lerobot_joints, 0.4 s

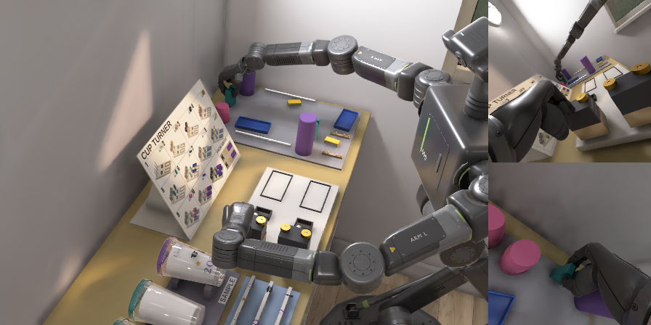R joints 82 57 -105 35 86 -38 15, 551 -691 860, -9 -15 -98, 86 -51 0, 17, tips 15 30 124, 20 63 126, 5 62 125, -10 40 60, -21 39 54. L joints 68 19 -65 43 133 -82 -90, 536 36 917, -16 -52 -84, 18 82 -54, 0, tips 21 -44 80, 17 -50 125, 6 -43 75, -10 -40 67, -22 -39 60. Torso joints 298. Base. Camera 669 1136 2029, -8 -77 -63, -100 6 6
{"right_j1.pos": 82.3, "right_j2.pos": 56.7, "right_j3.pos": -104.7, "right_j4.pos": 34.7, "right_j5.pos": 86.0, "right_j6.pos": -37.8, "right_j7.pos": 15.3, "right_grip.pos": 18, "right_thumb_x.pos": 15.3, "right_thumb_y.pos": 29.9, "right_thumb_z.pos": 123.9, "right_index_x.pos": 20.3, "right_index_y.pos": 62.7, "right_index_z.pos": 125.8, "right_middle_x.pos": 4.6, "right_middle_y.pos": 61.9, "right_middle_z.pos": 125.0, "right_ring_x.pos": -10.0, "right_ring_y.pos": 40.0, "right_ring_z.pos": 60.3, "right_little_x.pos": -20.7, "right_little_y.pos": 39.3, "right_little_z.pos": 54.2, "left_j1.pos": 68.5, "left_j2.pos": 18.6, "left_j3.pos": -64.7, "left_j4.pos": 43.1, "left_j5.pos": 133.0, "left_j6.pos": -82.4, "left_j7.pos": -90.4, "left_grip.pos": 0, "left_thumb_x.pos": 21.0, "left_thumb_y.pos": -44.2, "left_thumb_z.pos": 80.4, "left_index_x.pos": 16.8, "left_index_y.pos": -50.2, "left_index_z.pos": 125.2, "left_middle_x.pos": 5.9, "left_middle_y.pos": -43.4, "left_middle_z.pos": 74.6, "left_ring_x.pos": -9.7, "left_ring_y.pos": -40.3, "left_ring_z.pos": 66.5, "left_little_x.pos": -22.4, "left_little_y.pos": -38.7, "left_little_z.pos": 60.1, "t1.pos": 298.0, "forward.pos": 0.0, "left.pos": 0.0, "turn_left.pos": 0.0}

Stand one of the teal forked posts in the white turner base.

{"right_j1.pos": 87.2, "right_j2.pos": 59.2, "right_j3.pos": -104.8, "right_j4.pos": 39.2, "right_j5.pos": 82.8, "right_j6.pos": -41.8, "right_j7.pos": 16.8, "right_grip.pos": 3, "right_thumb_x.pos": 19.3, "right_thumb_y.pos": 67.9, "right_thumb_z.pos": 105.9, "right_index_x.pos": 19.8, "right_index_y.pos": 38.7, "right_index_z.pos": 115.8, "right_middle_x.pos": 5.6, "right_middle_y.pos": 42.9, "right_middle_z.pos": 116.0, "right_ring_x.pos": -10.0, "right_ring_y.pos": 41.0, "right_ring_z.pos": 57.3, "right_little_x.pos": -20.7, "right_little_y.pos": 40.3, "right_little_z.pos": 52.2, "left_j1.pos": 67.8, "left_j2.pos": 18.0, "left_j3.pos": -65.3, "left_j4.pos": 42.3, "left_j5.pos": 132.3, "left_j6.pos": -81.9, "left_j7.pos": -91.1, "left_grip.pos": 0, "left_thumb_x.pos": 21.1, "left_thumb_y.pos": -44.4, "left_thumb_z.pos": 79.9, "left_index_x.pos": 15.7, "left_index_y.pos": -53.9, "left_index_z.pos": 125.4, "left_middle_x.pos": 6.2, "left_middle_y.pos": -43.4, "left_middle_z.pos": 75.4, "left_ring_x.pos": -9.6, "left_ring_y.pos": -40.1, "left_ring_z.pos": 67.1, "left_little_x.pos": -22.8, "left_little_y.pos": -38.6, "left_little_z.pos": 60.8, "t1.pos": 297.5, "forward.pos": 0.0, "left.pos": 0.1, "turn_left.pos": 0.0}
